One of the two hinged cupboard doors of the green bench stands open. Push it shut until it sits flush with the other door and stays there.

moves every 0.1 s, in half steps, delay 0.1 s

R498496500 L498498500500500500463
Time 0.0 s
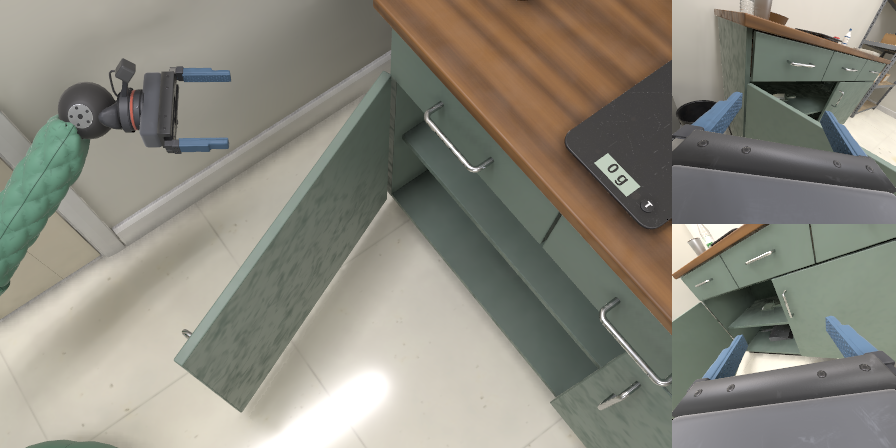C569 R550768212551514585584512447110e411781110 L447747397600507503503500400110e312796315

L497506488500500506500
L496520468499500516460
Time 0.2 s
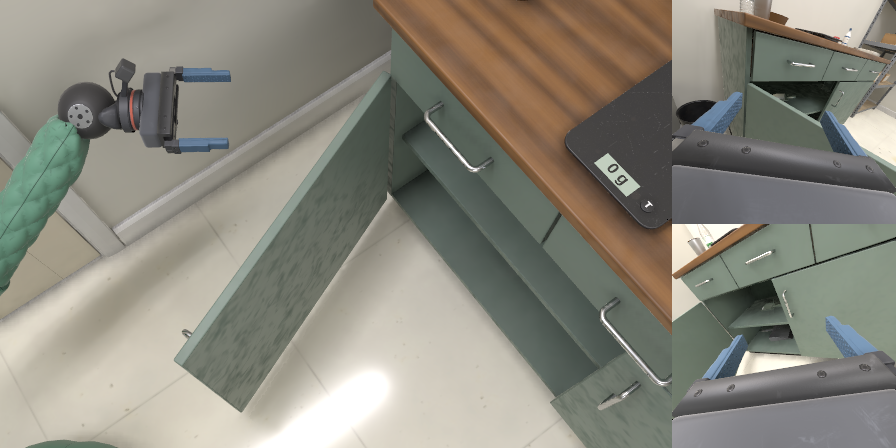C569 R550768212551514585584512447110e411781110 L447748397600508503503500400106e312796315

L495532450499500524460
L494544434500502532460
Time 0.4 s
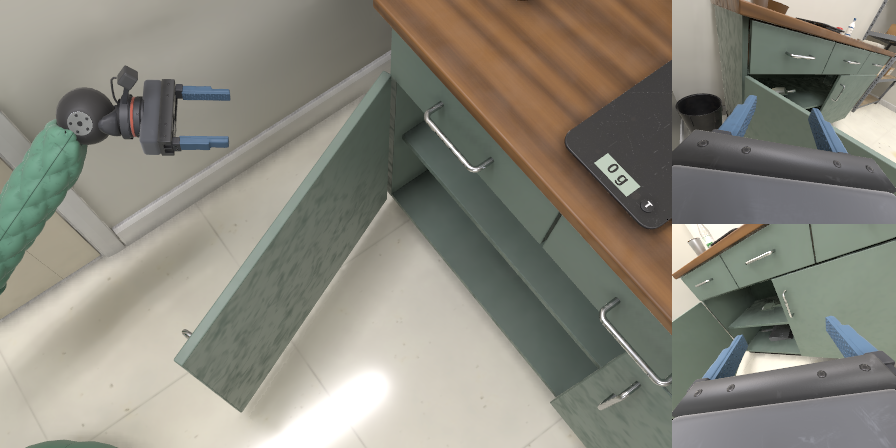C569 R550768212551514585584512447110e411781110 L447750393599515503503500400063e310796315

L492548428500502536460
L492548428500502536466
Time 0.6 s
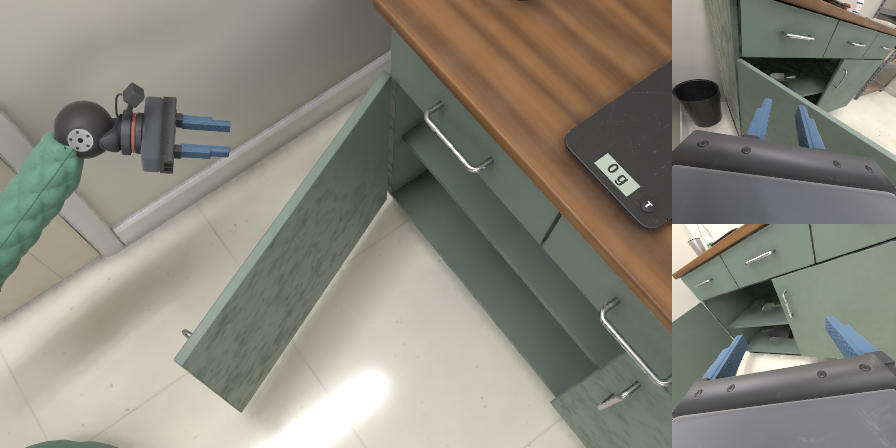C569 R550768212551514585584512447110e411781110 L446756385596527502502500400024e307796314

L490550428498502536500
L488548429498502536500
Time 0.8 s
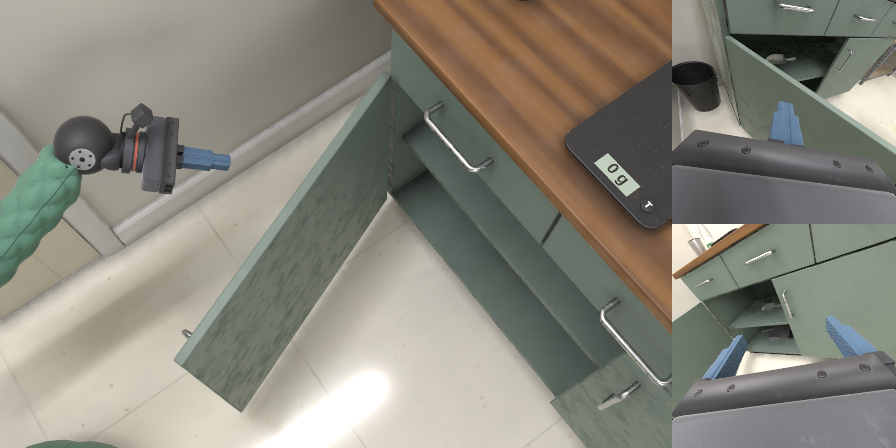C569 R550768212551514585584512447110e411781110 L446761378592539502502501400000e304796313

L490546430500502536500
L492544432500502536500e511504487
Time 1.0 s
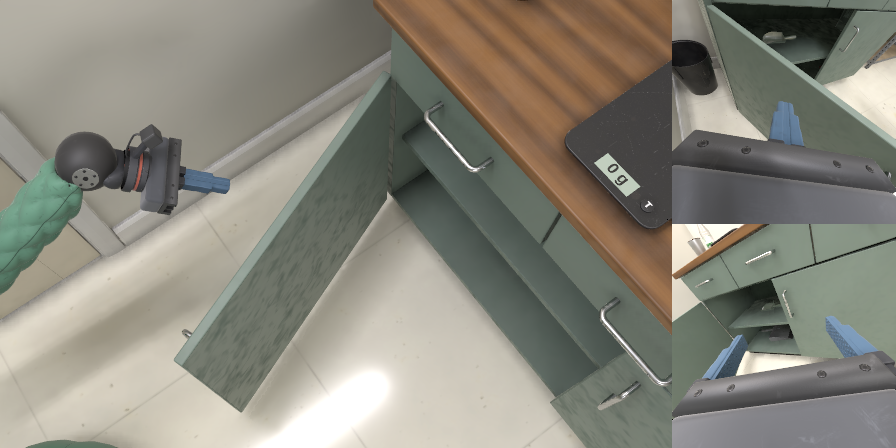C569 R550768212551514585584512447110e411781110 L444766370586551501501500400000e303796311

L492542432500502534500e542516457
L494540434500502534500e568522430
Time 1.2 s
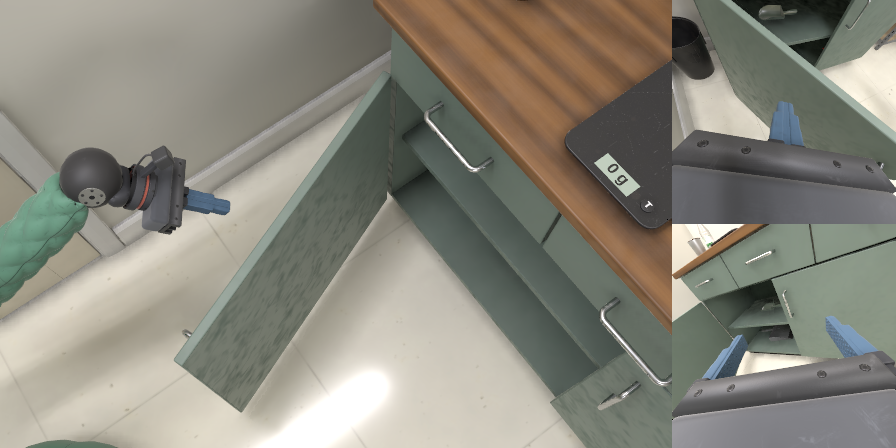C569 R550768212551514585584512447110e411780110 L444771363578562501501501400000e303797310

L498536436498502536500e578520427
L503530446498502534500e575512443
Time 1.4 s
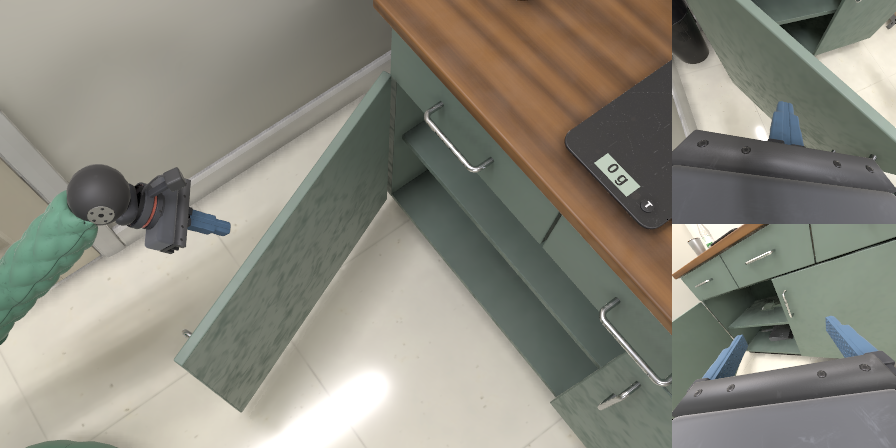C569 R550768212551514585584512447110e411781110 L443776356570571501500501400000e310799302

L503524454500502528500e560508462
L502516466499500522500e537502488
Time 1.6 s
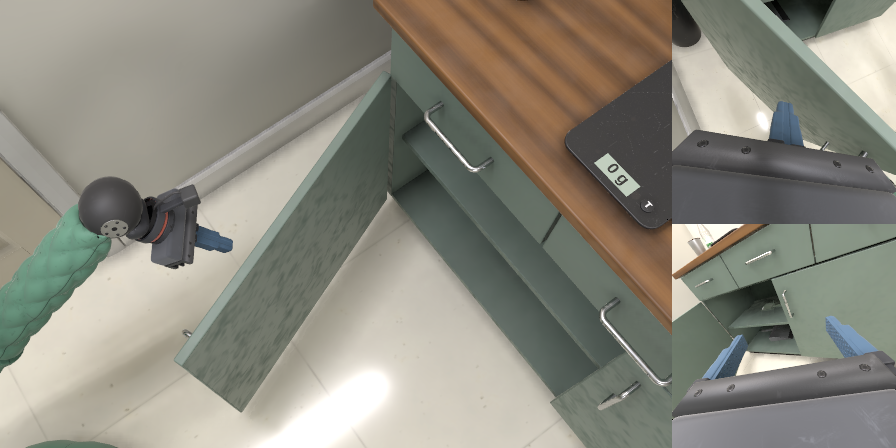C569 R550768212551514585584512447110e411780110 L444779350561579500499500400000e317801296

L501508478499500514500
R498496502
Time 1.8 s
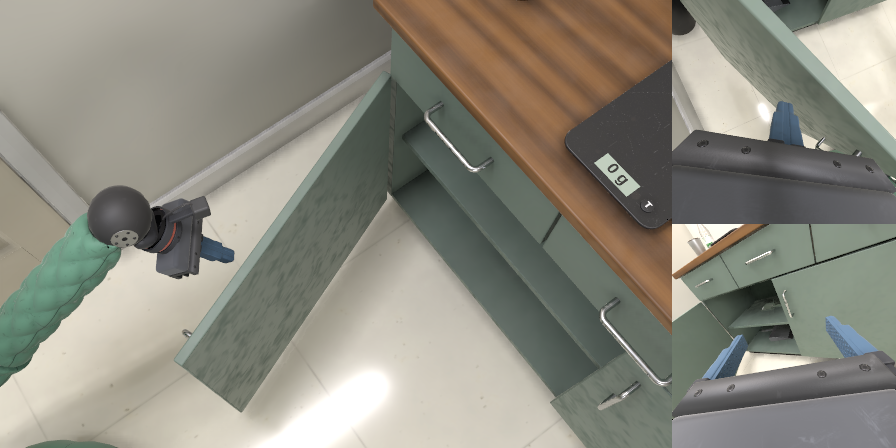C569 R550768212551514585584512447110e411781110 L444781347555583500500500400000e321801294

L500500498500500502500
R498496500
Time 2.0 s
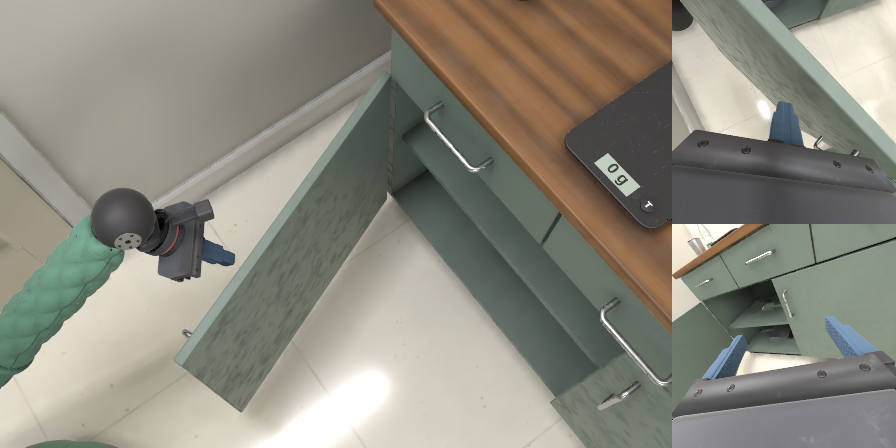C569 R550768212551514585584512447110e411780110 L444781346554584500500500400000e322801294

hold
L510496493
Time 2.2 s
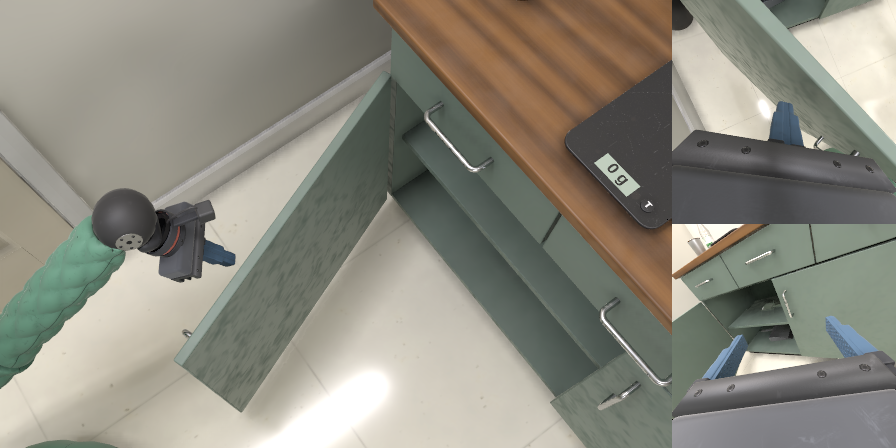C569 R550768212551514585584512447110e411780110 L444781346554584500500500400000e322801294

L527498480
L542498471
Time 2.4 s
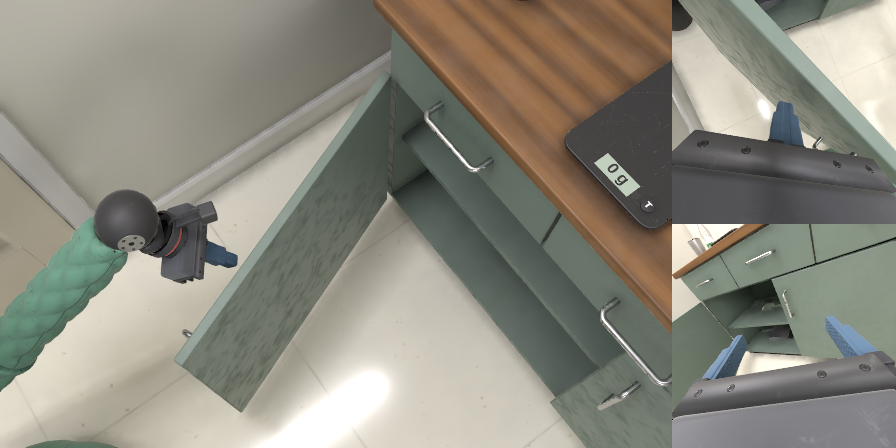C569 R550768212551514585584512447110e411780110 L446781345554584500500500400000e323801294

L548498467
L560496462500498498500e571500444
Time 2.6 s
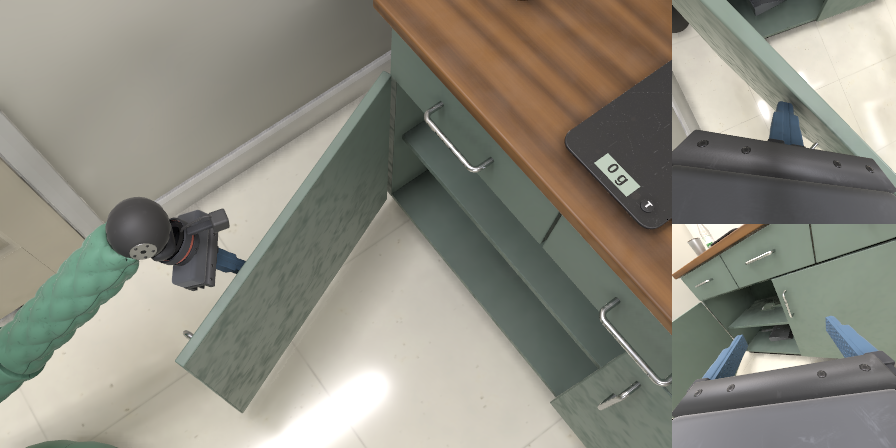C569 R550768212551514585584512447110e411780110 L451781342554584500500500400000e326801292

L572498460e580498435
L586496457502496496500e578494457
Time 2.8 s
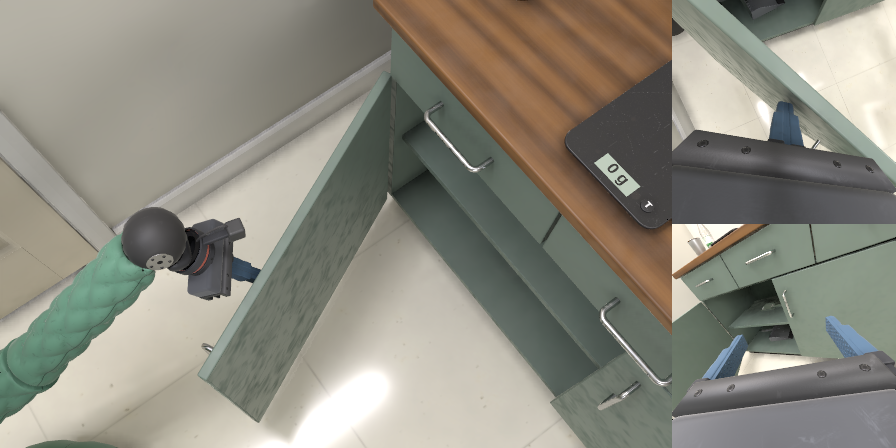C569 R550768212551514585584512447110e411781110 L458781338554584500501500400000e333801288

L592498460e569490480
L600496462502496496500e575486485
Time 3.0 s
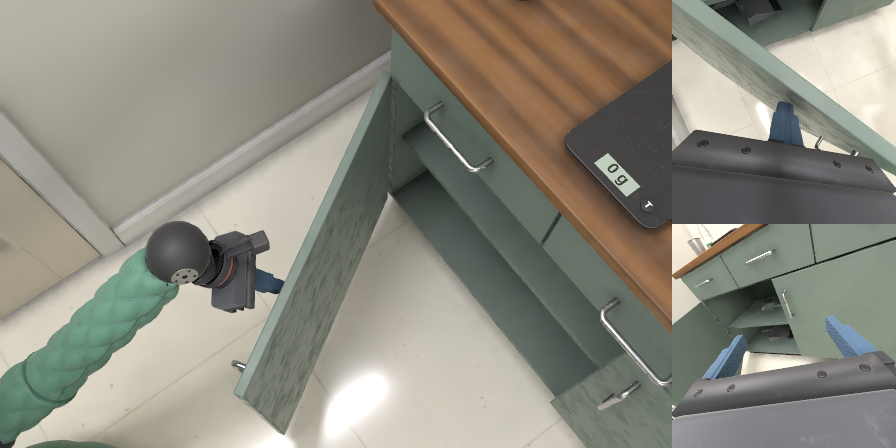C569 R550768212551514585584512447110e411781110 L468781333555584502502501400000e341800282

L602496468502496496500e572484496
L603496474502496496500e569484514
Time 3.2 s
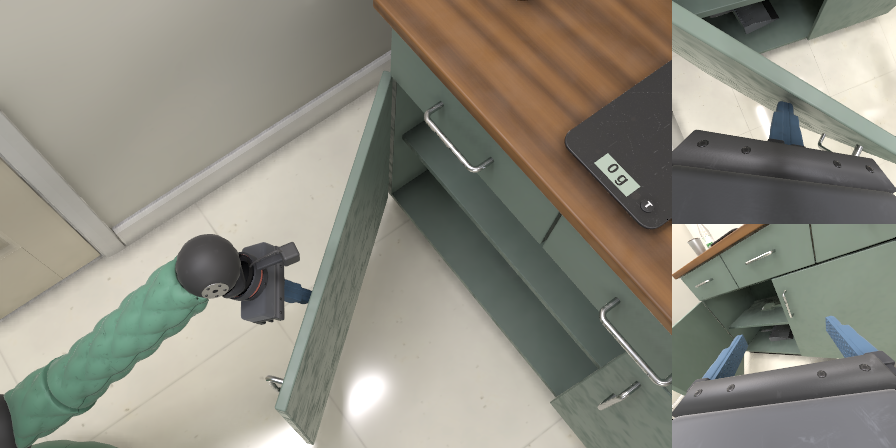C569 R550768212551514585584512447110e411780110 L479781329555583503503501400000e349799281

L607496478502496496500e566482536
L607496486502496494500e567480542
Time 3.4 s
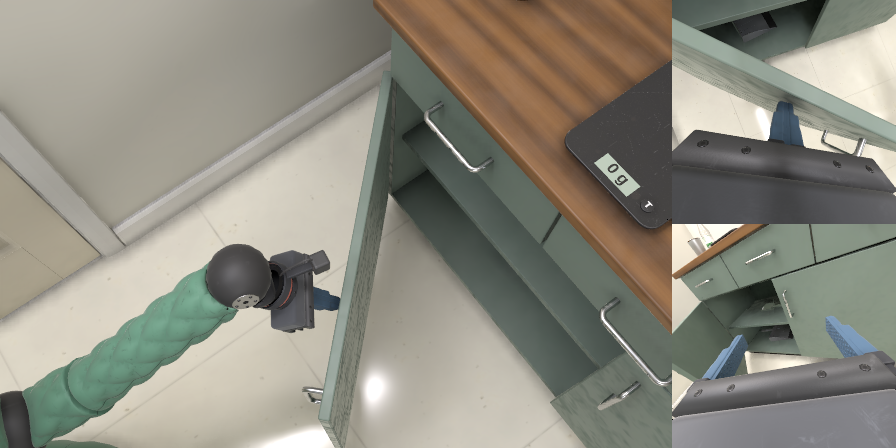C569 R550768212551514585584512447110e411780110 L490781327556583504505502400000e356797282

L606496492502498494500e569476540
L608496498502498494500e571472548
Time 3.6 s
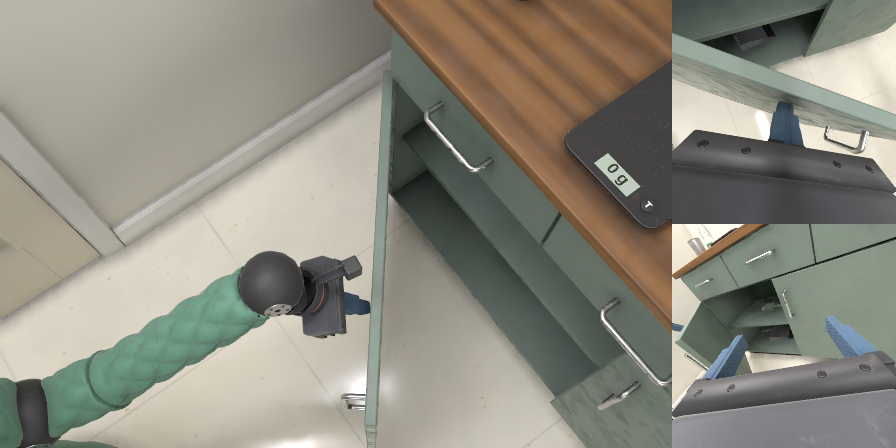C569 R550768212551514585584512447110e411780110 L502781325558582506506503400000e363795286

L609496506502496494500e573468540
L607496512502496492500e578464523
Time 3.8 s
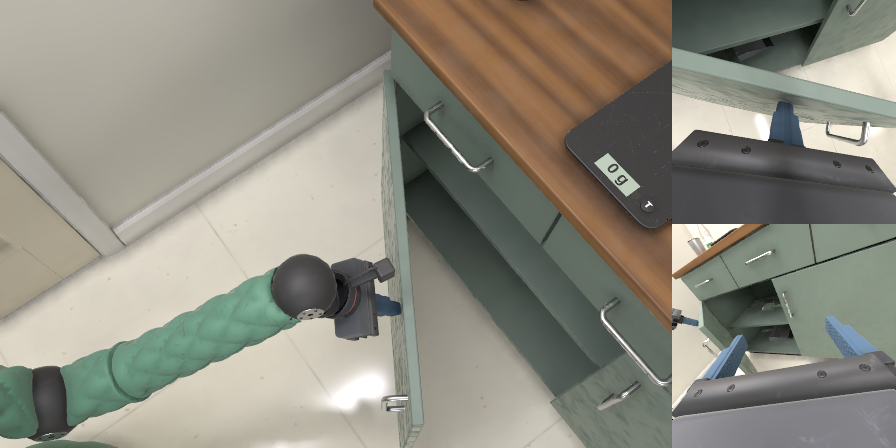C569 R550768212551514585584512447110e411781110 L514782325559581507507503400000e370792291

L605494516502496492500e577462513
L603494522502496492500e579458515
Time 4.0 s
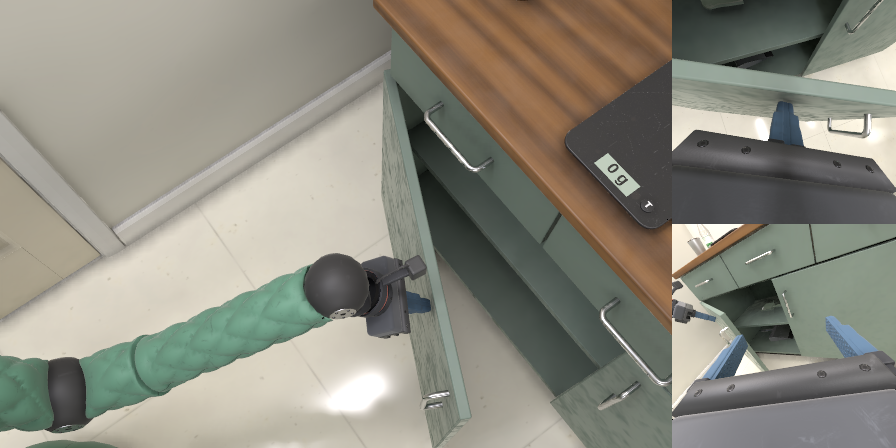C569 R550768212551514585584512447110e411780110 L525782326560579508508504400000e378789294

L600494526502496494500e575456518
L590496529502496494500e569456518
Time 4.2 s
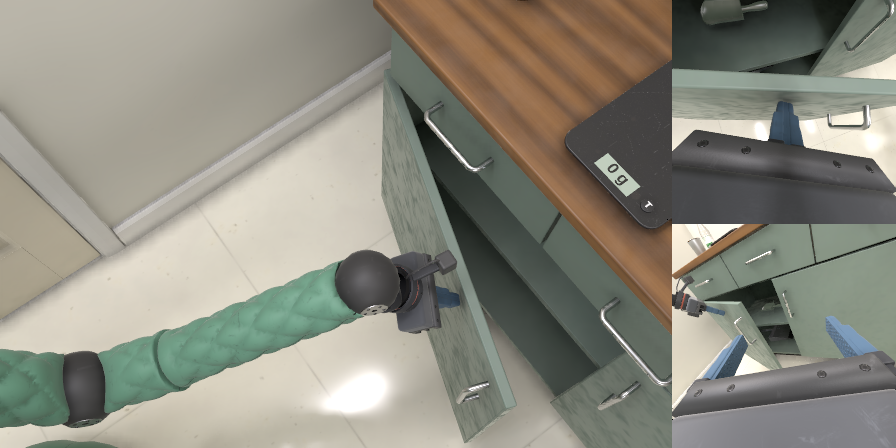C569 R550768212551514585584512447110e411780110 L537782329562578510510504401000e386785295

L578496531504496492500e559458518
L568496534e556460505
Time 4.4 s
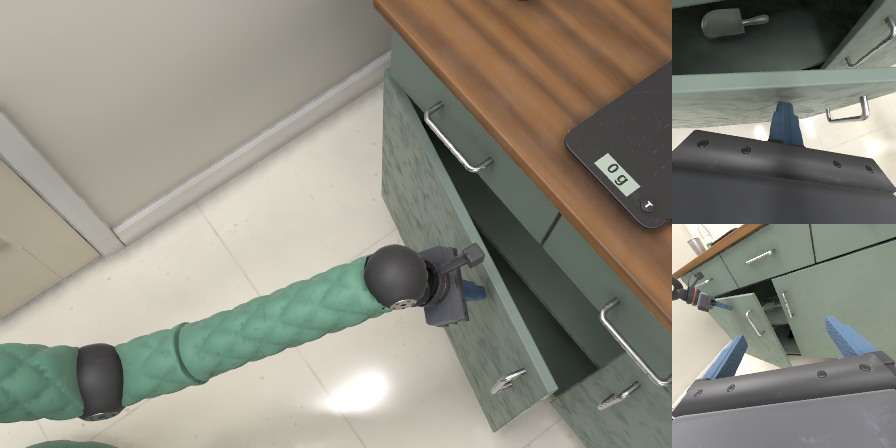C569 R550768212551514585584512447110e411780110 L546782332563577511511505401000e394780297

R498496500 L562494532502498494500e556462499
L552496527502498494500e546466505
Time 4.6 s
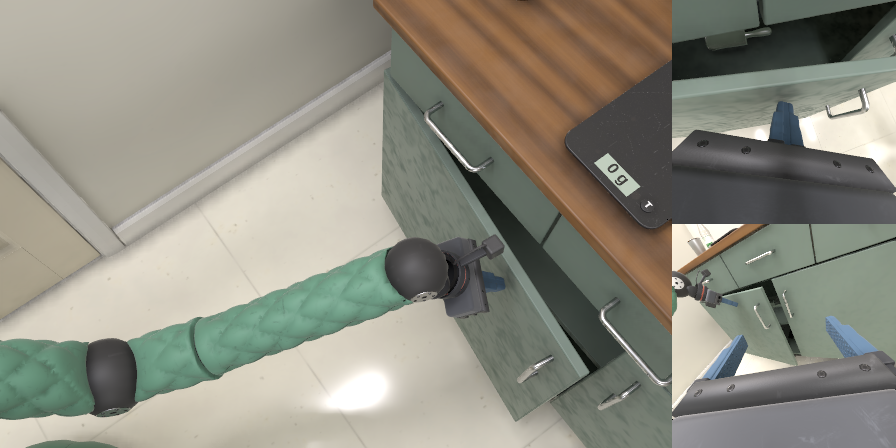C569 R550768212551514585584512447110e411780110 L554781335565575512512505401000e400776298

L542496528e537468514
L535494524502498496500e531472516
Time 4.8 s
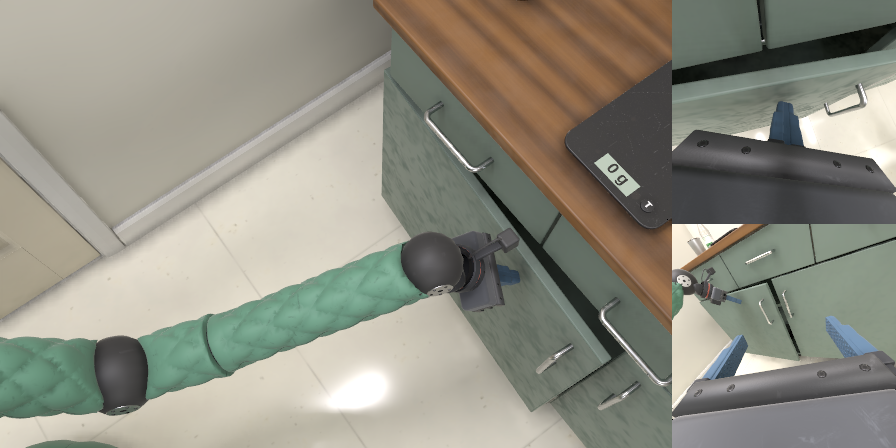C569 R550768212551514585584512447110e411780110 L559782338566574513513506401000e404772298

L529496518502498496500
L521496517
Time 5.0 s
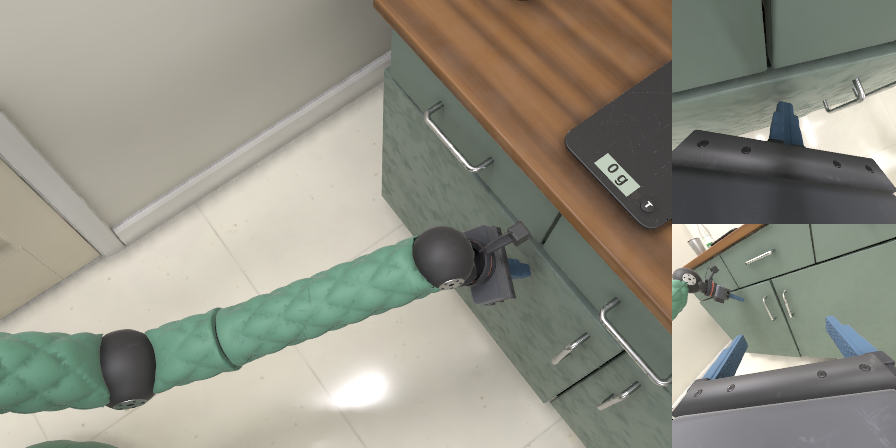C569 R550768212551514585584512447110e411780110 L563781340567573514514506401000e408769300

L517496513500498498500
L511496509
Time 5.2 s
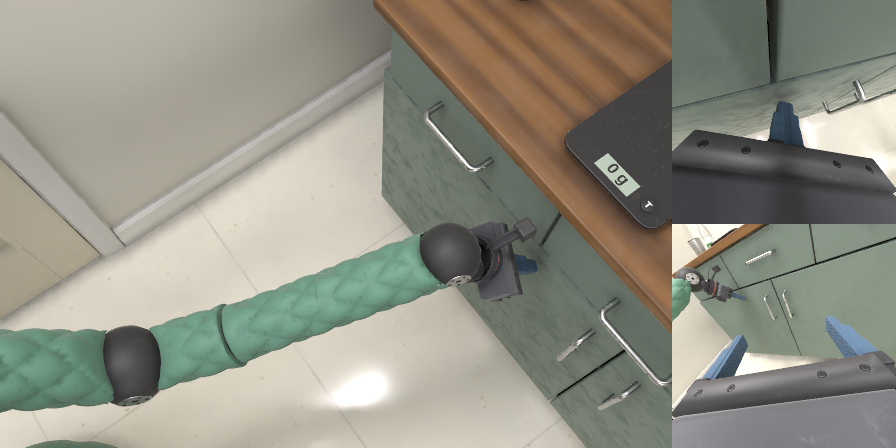C569 R550768212551514585584512447110e411781110 L566781342567573514514506401000e410768301

L504496504500500498500
hold
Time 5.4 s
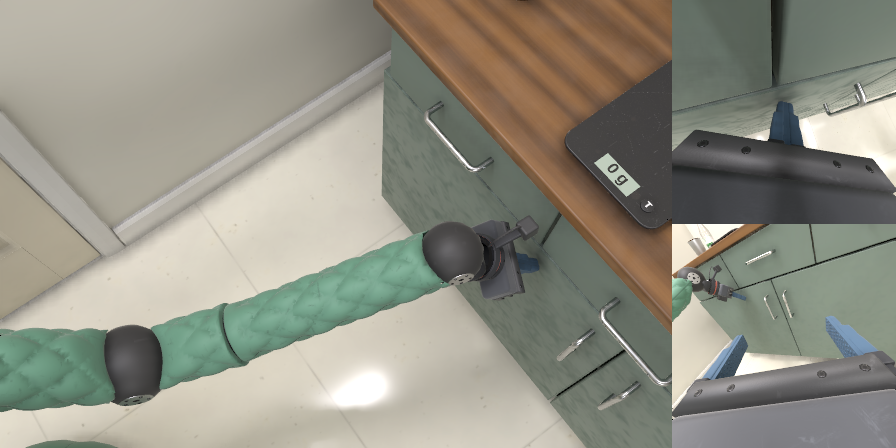C569 R550768212551513585584512447110e411781110 L566781342567573514515506401000e410767301

hold
L476490499
L445486491500500502528e465530492
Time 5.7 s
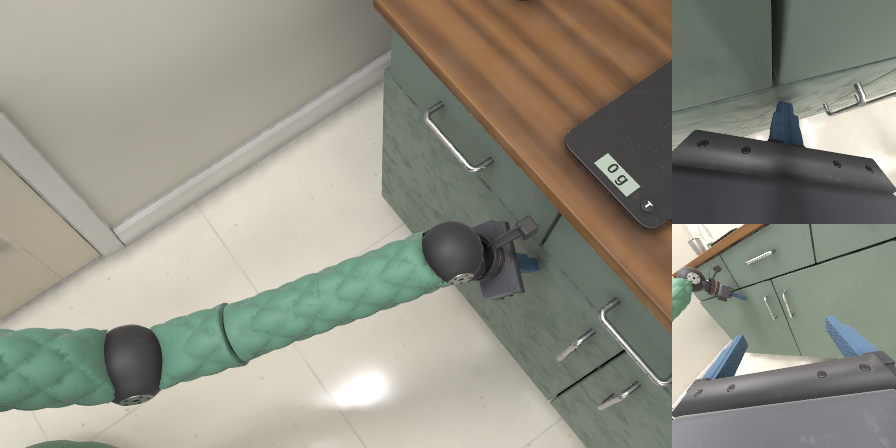C569 R550768212551514585584512447110e411781110 L566781342567573514515506401000e410767301

L415484483500500506500e449542489
L397480478498500508540e441546484
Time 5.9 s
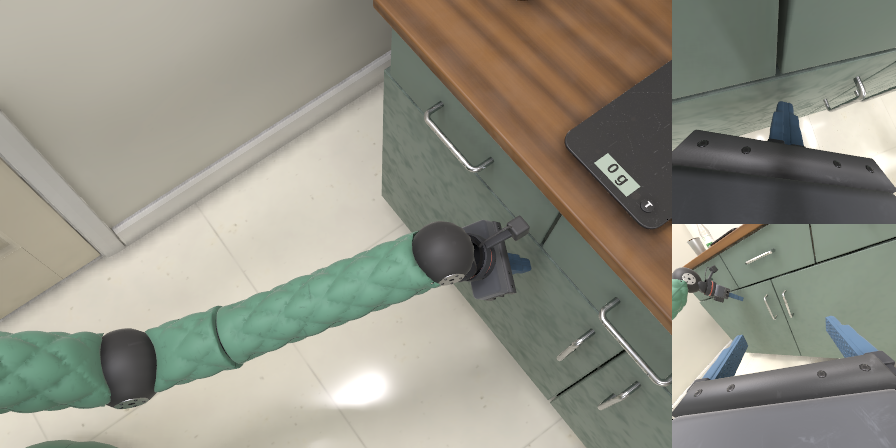C569 R551768212551514585584512447110e411781110 L561781341566573514515506401000e407770300

L390482477497500512540e443544483
L395484478497500514540e451536487
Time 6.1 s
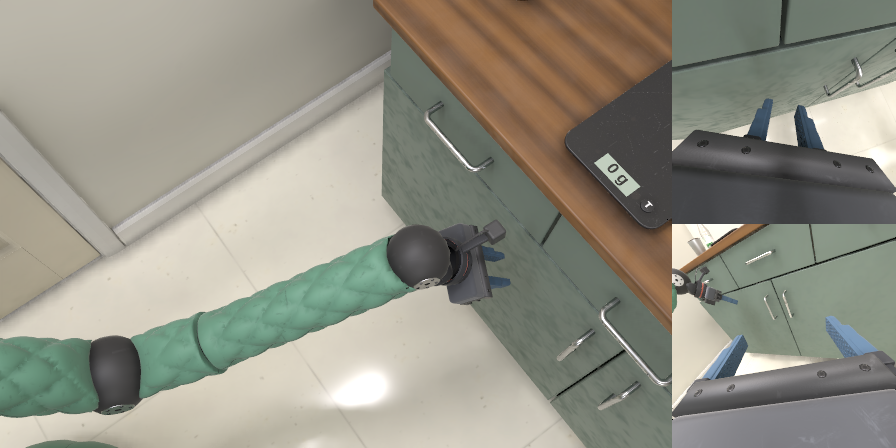C569 R550768212551513585584512447110e411780110 L550778339564575514514506401040e400776298

L411486481497500514540e461526490
L433488486497500512530
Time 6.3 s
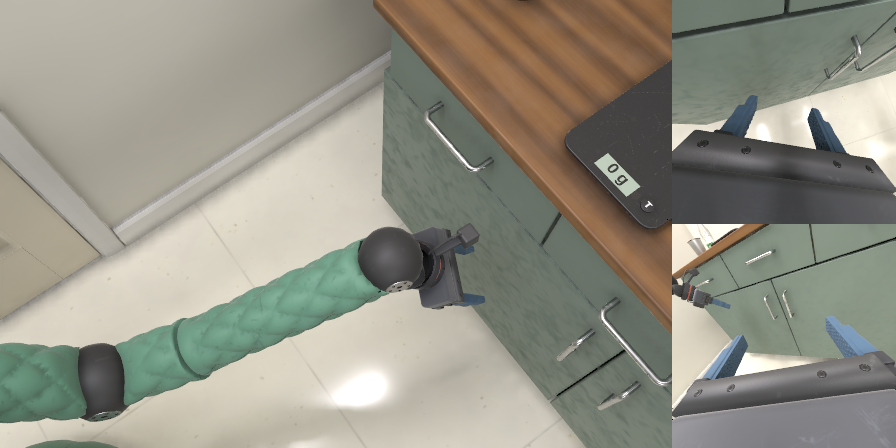C569 R550768212551513585584512447110e411781110 L539777337561578513514506401080e394780297

L463494492
hold
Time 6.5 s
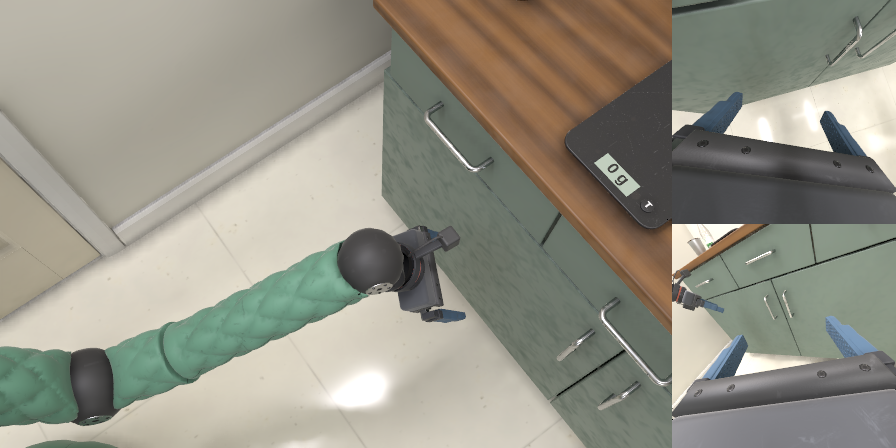C569 R550768212551514585584512447110e411780110 L532776335557581513514505401110e390782296

hold
hold
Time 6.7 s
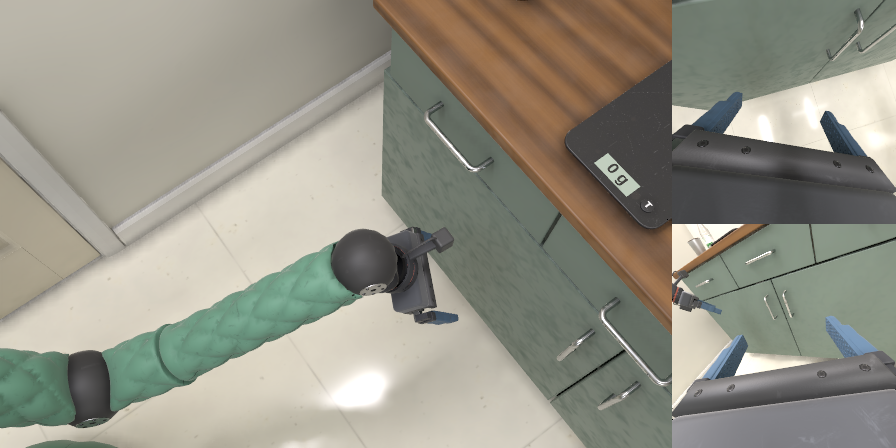C569 R550768212551514585584512447110e411780110 L530776334557582512514505401110e389783295

hold
hold
L496492500
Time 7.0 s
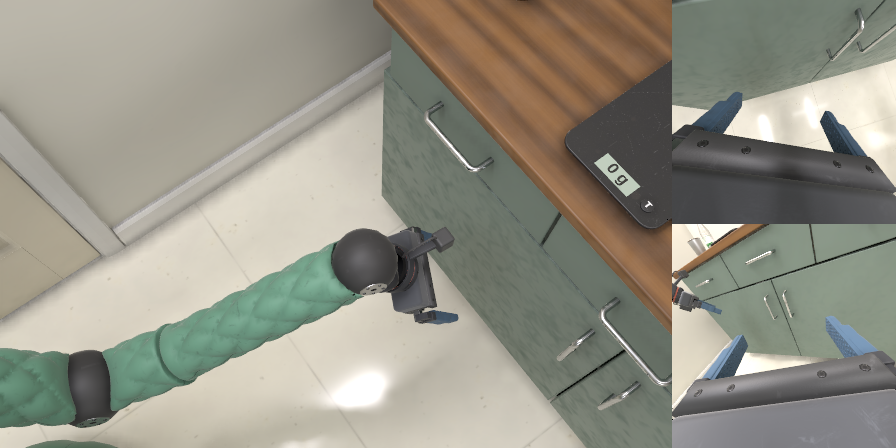C569 R550768212551514585584512447110e411780110 L530776335556582512514505401110e390783295

hold
hold
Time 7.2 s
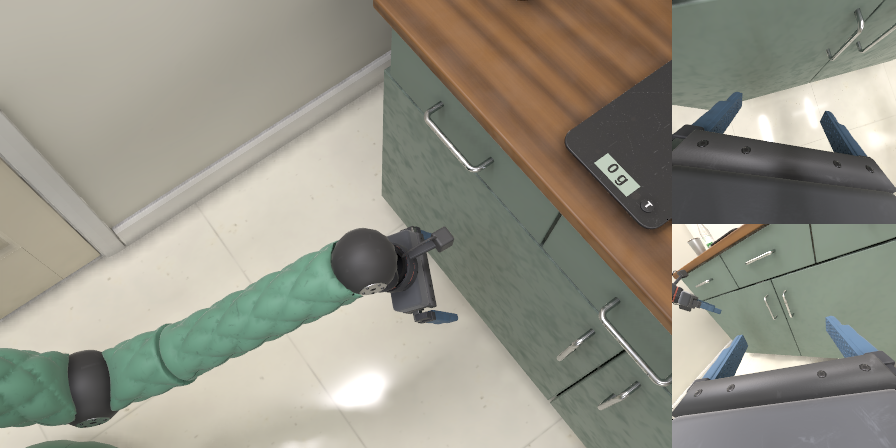C569 R550768212551514585584512447110e411780110 L530775335556582512514505401110e390783295

hold
hold
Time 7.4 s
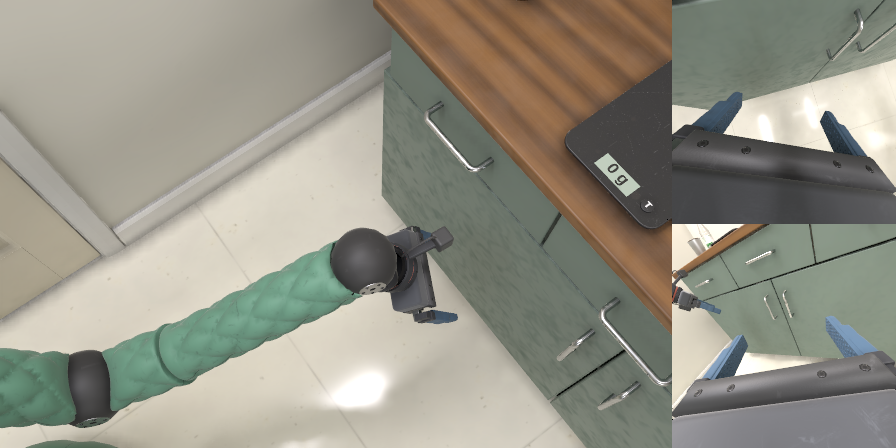C569 R550768212551514585584512447110e411780110 L530775335556582512514505401110e390783295

hold
hold
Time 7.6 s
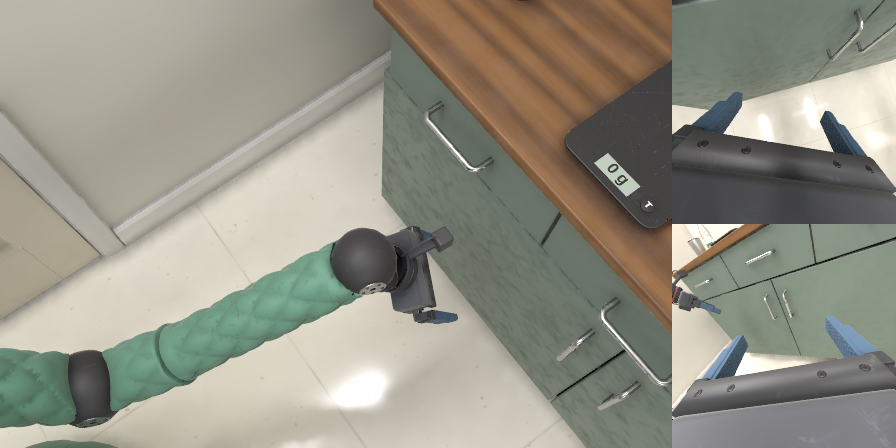C569 R550768212551514585584512447110e411780110 L530775335556582512514505401110e390783295

hold
hold
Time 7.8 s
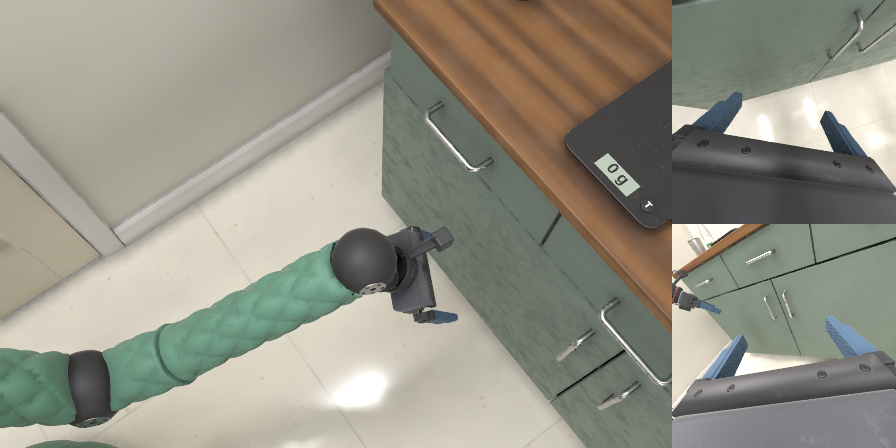C569 R550768212551514585584512447110e411780110 L530775335556582512514505401110e390783295

hold
hold
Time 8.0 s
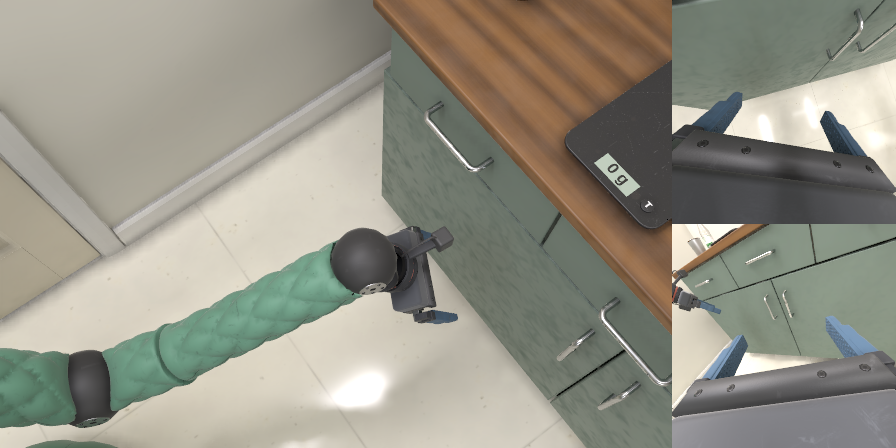C569 R550768212551514585584512447110e411780110 L530775335556582512514505401110e390783295

done
